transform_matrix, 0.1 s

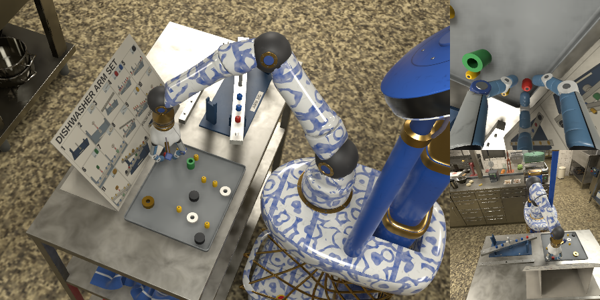R 536 55 22, -1 0 -100, 100 3 -1, 28, tips 0 -22 146, 19 11 146, -19 11 147. Base. Camera 82 837 1360, 18 -53 -83, -93 -37 3
matrix: -0.033 0.999 -0.009 0.536 0.999 0.033 0.002 0.055 0.002 -0.009 -1.000 0.022; gripper: 0.028; thumb: 0.000 -0.022 0.146; index: 0.019 0.011 0.146; middle: -0.019 0.011 0.147
base: 0.000 0.000 0.000

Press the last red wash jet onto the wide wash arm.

matrix: -0.032 0.999 -0.007 0.536 0.999 0.032 0.002 0.055 0.002 -0.007 -1.000 0.020
